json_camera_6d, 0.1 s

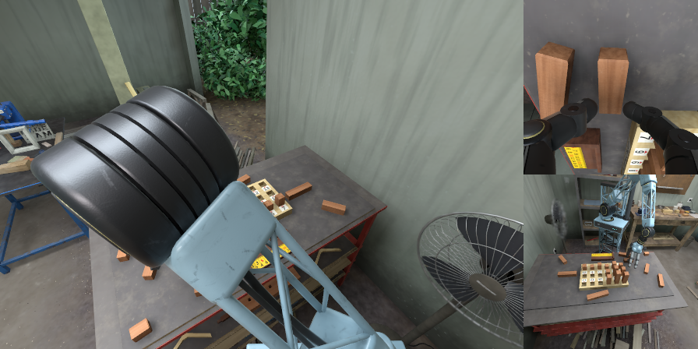R -204 300 806, 30 60 74, -50 -57 66, 30, tips 0 -28 176, 30 124 157, 0 25 178, -30 125 157. Base. Camera 822, 0 -76 -65
{"arm": {"position": [-0.204, 0.300, 0.806], "rotation": [-0.816, 0.564, -0.129, -0.497, -0.568, 0.656], "gripper": 0.030, "thumb": [0.000, -0.028, 0.176], "index": [0.030, 0.124, 0.157], "middle": [0.000, 0.025, 0.178], "ring": [-0.030, 0.125, 0.157]}, "base": [0.000, 0.000, 0.000]}

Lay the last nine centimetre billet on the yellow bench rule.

{"arm": {"position": [-0.205, 0.313, 0.818], "rotation": [-0.816, 0.564, -0.130, -0.497, -0.569, 0.655], "gripper": 0.007, "thumb": [0.000, -0.021, 0.173], "index": [0.030, 0.122, 0.159], "middle": [0.000, 0.015, 0.174], "ring": [-0.030, 0.123, 0.159]}, "base": [0.000, 0.000, 0.000]}
